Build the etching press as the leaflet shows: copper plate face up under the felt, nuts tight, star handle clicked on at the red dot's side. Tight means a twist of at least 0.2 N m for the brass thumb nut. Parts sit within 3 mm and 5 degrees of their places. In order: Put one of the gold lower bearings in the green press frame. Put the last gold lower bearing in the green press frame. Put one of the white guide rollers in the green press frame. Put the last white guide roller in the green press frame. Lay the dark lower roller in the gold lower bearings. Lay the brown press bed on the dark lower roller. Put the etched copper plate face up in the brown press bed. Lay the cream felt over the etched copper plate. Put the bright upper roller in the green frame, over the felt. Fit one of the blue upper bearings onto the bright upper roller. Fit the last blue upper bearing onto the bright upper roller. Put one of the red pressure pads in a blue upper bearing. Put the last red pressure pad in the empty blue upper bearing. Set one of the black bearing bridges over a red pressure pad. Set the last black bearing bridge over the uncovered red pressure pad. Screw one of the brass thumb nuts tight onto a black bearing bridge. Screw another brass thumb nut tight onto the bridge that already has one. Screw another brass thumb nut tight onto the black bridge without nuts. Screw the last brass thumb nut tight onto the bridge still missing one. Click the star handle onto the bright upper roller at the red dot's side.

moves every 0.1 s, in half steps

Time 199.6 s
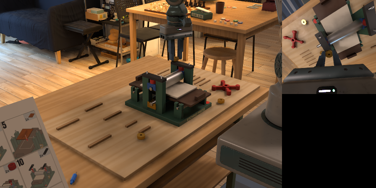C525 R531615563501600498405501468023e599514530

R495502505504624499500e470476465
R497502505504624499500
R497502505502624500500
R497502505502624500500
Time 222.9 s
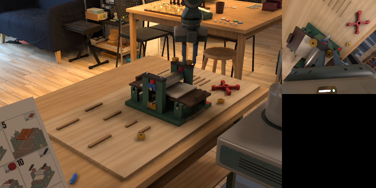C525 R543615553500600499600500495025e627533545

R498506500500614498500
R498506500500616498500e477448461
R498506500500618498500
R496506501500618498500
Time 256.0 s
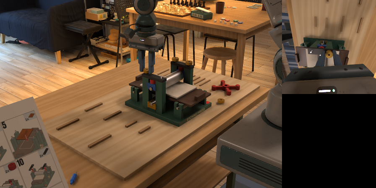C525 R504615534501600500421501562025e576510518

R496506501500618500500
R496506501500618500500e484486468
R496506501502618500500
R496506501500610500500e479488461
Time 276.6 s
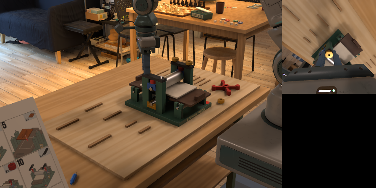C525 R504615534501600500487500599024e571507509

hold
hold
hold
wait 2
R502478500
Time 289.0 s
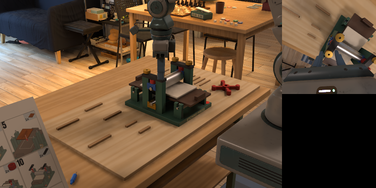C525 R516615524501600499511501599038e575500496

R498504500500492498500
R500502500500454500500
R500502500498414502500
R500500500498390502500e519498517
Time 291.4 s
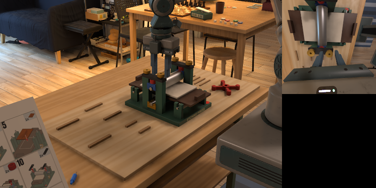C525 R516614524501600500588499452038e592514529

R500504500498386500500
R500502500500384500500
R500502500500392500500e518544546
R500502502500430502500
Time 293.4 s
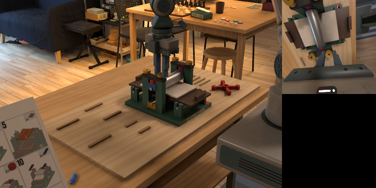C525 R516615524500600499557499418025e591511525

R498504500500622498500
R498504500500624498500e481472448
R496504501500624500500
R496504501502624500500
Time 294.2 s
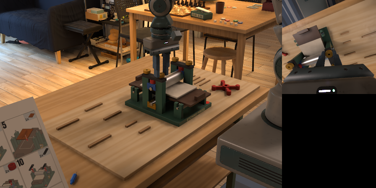C525 R516615524501600499416500445025e583503508

R496504503502624500500
R498504502502624498500
R499504504500624498500e492492475
R499504504500622498500
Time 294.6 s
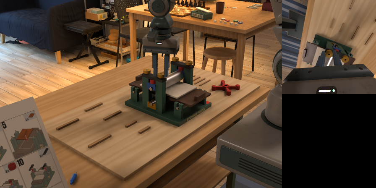C525 R516615524501600499407501538025e579501502

R499504504500624498500
R500504502502624498500
R500504502502598498500
R500504502502552500500
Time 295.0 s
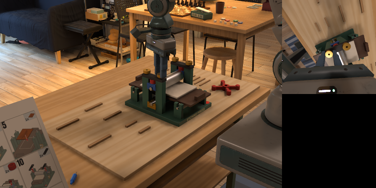C525 R516615524501600499458501591025e577500498

hold
hold
hold
R500504502500500500513
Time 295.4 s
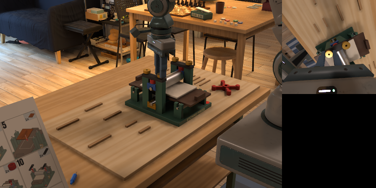C525 R516615524501600499460501592025e577500497

hold
hold
hold
R500502500500472500500
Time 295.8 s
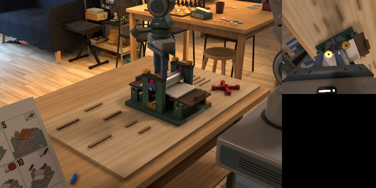C525 R516615524501600499459501591038e577500498

R500502500500428500500e514500512
R500502500500392500500
R502502500500378502500
R500502500500376502500
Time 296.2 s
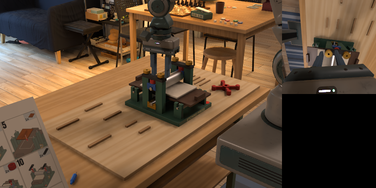C525 R516615524500600499409501541038e579501501

R500502500500378500500e518502523
R500502502500378500500
R500502502500376500500
R500502500500376500500
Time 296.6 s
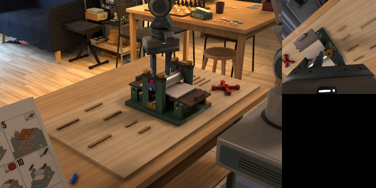C525 R516615524501600499405501468038e581502506

R500502498500376500500e522508531
R500504500498378500500
R502502502498378500500
R500502500500378502500
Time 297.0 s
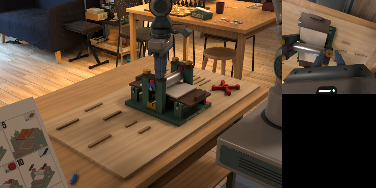C525 R516615524501600499472499404038e585504513

R500502500500376502500e525516538
R500504500500376500500
R500504502500378500500
R500502500500378500500e527528548
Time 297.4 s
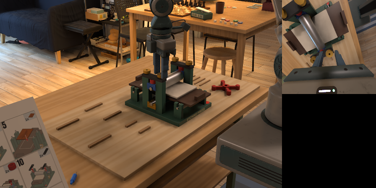C525 R516615524501600499555499416038e589509522

R502502500500378502500
R500502502498376502500
R500504500500376500500e524542555
R500504500500378500500
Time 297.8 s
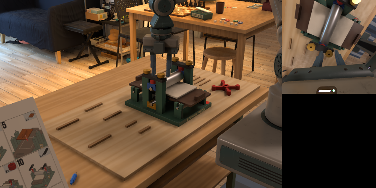C525 R516615524501600499597499476038e594517533

R500504500500378500500
R500502500500404500500
R500502498500448500500
R500502500
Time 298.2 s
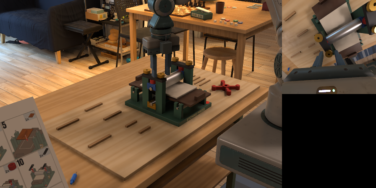C525 R516615524501600499592499540038e596524541

hold
hold
R500502500500500500462
hold
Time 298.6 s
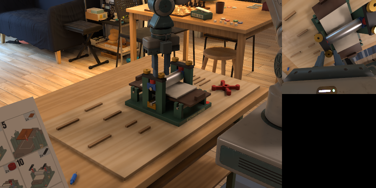C525 R516615524501600499591499541025e596524541

hold
hold
R502502500500508500500
R502502500500548500500
R502502500500592500500e494462463
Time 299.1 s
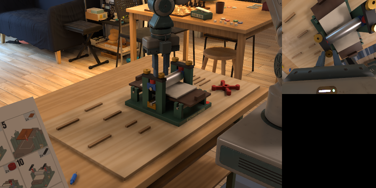C525 R516615524501600499595499530025e595522539

R500504500500618500500
R500502500500624498500
R500504500500624498500
R500504500502624498500e482456440
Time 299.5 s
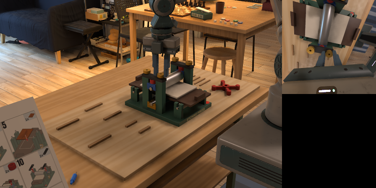C525 R516615524501600499586499450025e592513529

R498504500502624498500
R498504500500624498500
R498504500500624500500
R498504500500622500500e483474450
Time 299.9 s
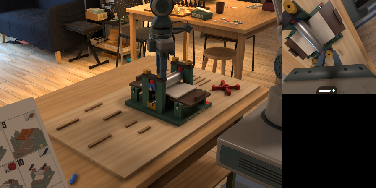C525 R516615524501600499518499402024e588507518

R496504501502622500500
R496504501502624498500
R496504503502624498500e485484460
R496504503500624500500
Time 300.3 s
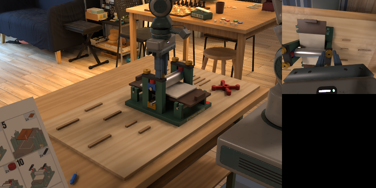C525 R516615524501600499437500422024e584503510

R496504503502622500500
R498504502502622500500
R498504502502624500500
R498504502502624500500e489490473
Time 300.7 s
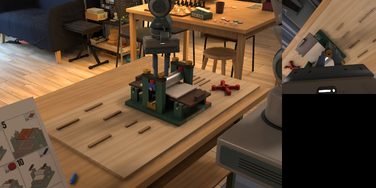C525 R516615524501600499401501485024e580501504

R498504502500624498500
R498504502500622498500
R498504502500624498500
R500504502502616498500
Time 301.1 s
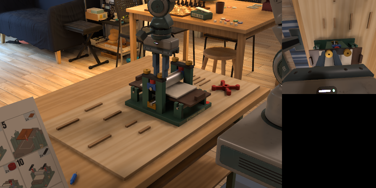C525 R516615524501600499424501565024e578500500

R500504502502576500500
hold
R500504502500506500500
hold
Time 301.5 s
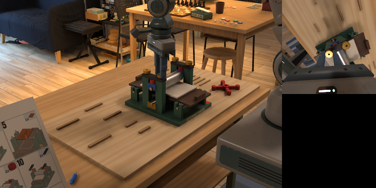C525 R516615524501600499460501592024e576500498

hold
R500504502500498500514
hold
hold
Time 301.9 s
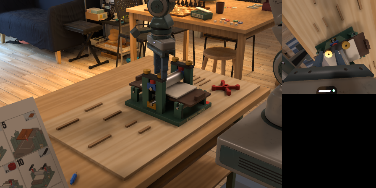C525 R516615524501600499460501592038e576500498

hold
R500502498500474500500
R500502500500430500500e514500512
R500502500500392500500
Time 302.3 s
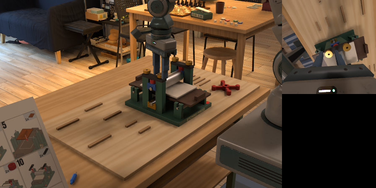C525 R516615524501600499442501581038e577500499

R500502502500378502500
R500502500500376502500
R502502500500378500500
R502502500500378500500e519504525
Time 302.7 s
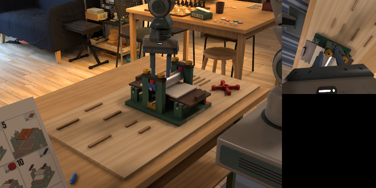C525 R516615524501600500401501510038e580501503

R500502500500376500500
R500502502500376500500
R500502500500376500500
R500504500498378500500e524512532
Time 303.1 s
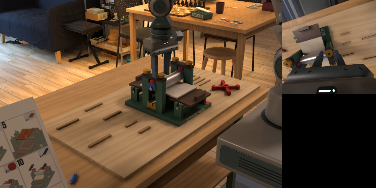C525 R516615524501600500420501439038e583503509

R500502500498378500500
R500502502500378500500
R500502500500376502500e525516540
R500504500500376502500
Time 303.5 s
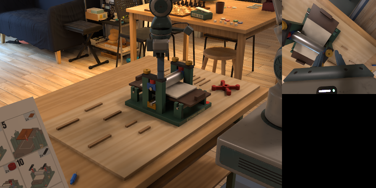C525 R516615524501600499504499400038e587506517

R500504502500378500500
R500502500500378500500e525528549
R500502498500378500500
R502502502498376502500
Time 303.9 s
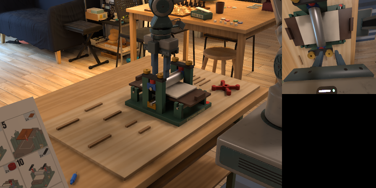C525 R516615524501600499571499430038e591512527

R500504502500376502500
R500504500500378500500e522546555
R500504500500378500500
R500502500500402500500
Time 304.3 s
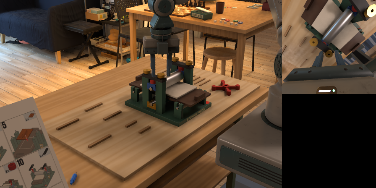C525 R516615524501600499600499508038e595522538

R500502500500448502500
hold
hold
R500502500500500500462
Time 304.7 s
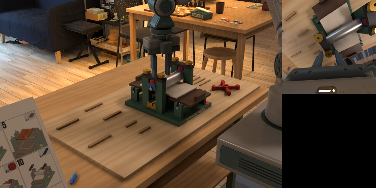C525 R516615524500600500591500540038e596524541

hold
hold
hold
R502502500500508498500
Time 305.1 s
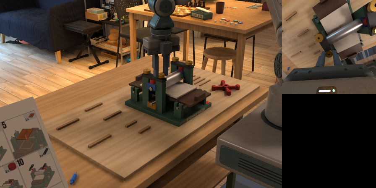C525 R516615524500600500591500541024e596524541

R502502500500546498500
R502502500500590498500
R502502500500616498500e488452451
R500502500500620498500
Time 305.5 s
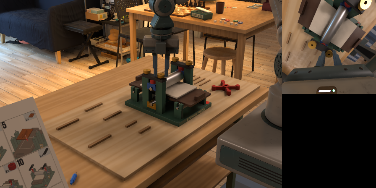C525 R516615524500600499598500481024e594518535

R500502498500620498500
R500502498500620498500
R498502500500620498500e483464446
R498502500500618498500
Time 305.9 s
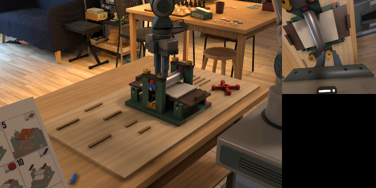C525 R516615524501600499552499414024e590510524

R498502500500618498500
R498502500502620498500
R496502501502620500500e484478454
R496502501502620500500
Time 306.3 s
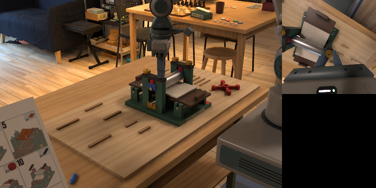C525 R516615524501600499472500404024e586505515

R496504503500620500500
R498504502500620500500
R498504502500620500500
R498504500502618500500
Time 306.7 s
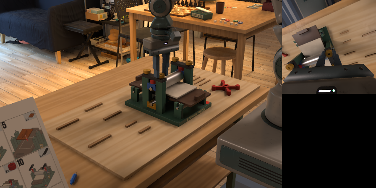C525 R516615524501600499410500456023e582502507

R498504500502618498500e489490471
R498504500500620498500
R498504500500620498500
R498504500500620500500
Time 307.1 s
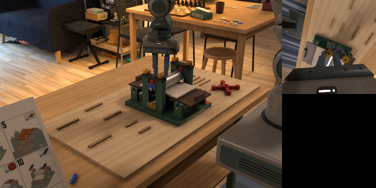C525 R516615524501600499407501537023e579501502

R498504500500620500500
R498504500500620500500
R498504500500620498500e495496481
R498504500500612498500
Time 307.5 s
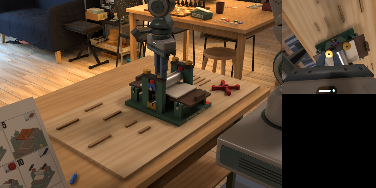C525 R516615524501600499455501589023e577500498

R498504500500574500500
R500504502500534500500
hold
hold
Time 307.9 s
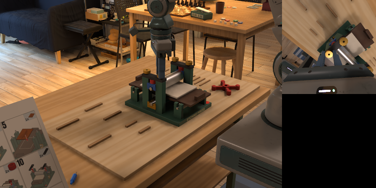C525 R516615524501600499486501599025e576500497

R500504502500518500500
R500504502500534500500
R500504500502530500500
hold
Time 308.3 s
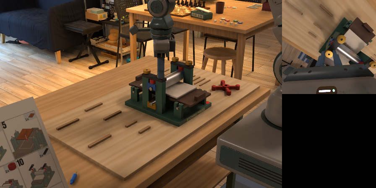C525 R516615524501600499501501600025e575500496

hold
hold
R500502500500500500513
hold
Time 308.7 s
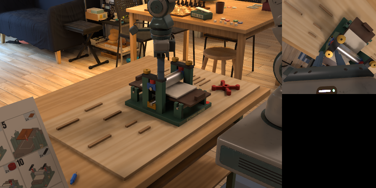C525 R516615524501600499502501600038e575500496

hold
hold
R500502500500474500500
R500502500500430500500
R500502502500392500500
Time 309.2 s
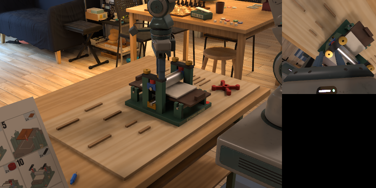C525 R516615524501600500482501598038e576500496

R500502500500378500500e518500521
R500502500498376500500
R502502500498376500500
R500502500500376502500
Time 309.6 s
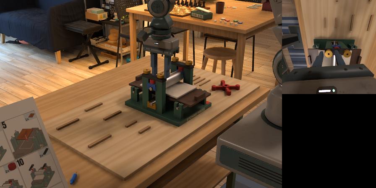C525 R516615524501600499414501551038e578501501

R500502500500378502500
R500502500500378500500
R500502502500376500500e519506529
R500502500500376500500
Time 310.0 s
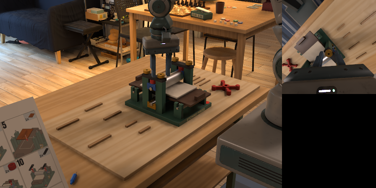C525 R516615524501600500405501468038e581502506

R502502502500376500500
R500502500500378500500
R500502500500378500500e524512534
R500502500498376500500
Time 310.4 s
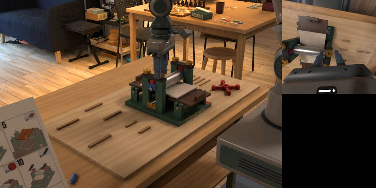C525 R516615524501600500462500408038e585504513

R500502502498376500500
R500502500500376502500
R500502500500378502500e526522544
R502502500500378500500
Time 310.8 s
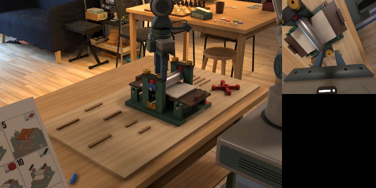C525 R516615524501600499545499411038e589508521

R500502502500378500500
R500504500500376502500e525538552
R500502500500376502500
R500502502500378500500
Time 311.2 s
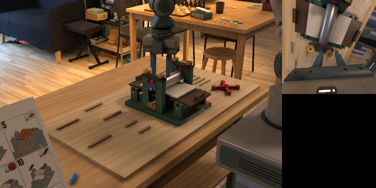C525 R516615524501600499597499476038e594516533

R500502500500378500500
R500504498500402500500e515540542
R500504500500448500500
R500502500500484500500
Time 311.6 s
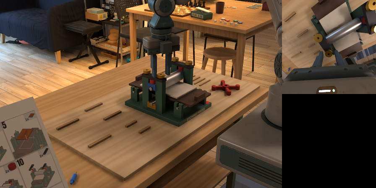C525 R516615524501600499592499540038e596524541

hold
hold
hold
hold
R500504500
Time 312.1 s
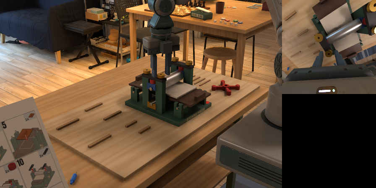C525 R516615524501600500591499541038e596524541

R498504502
hold
hold
hold
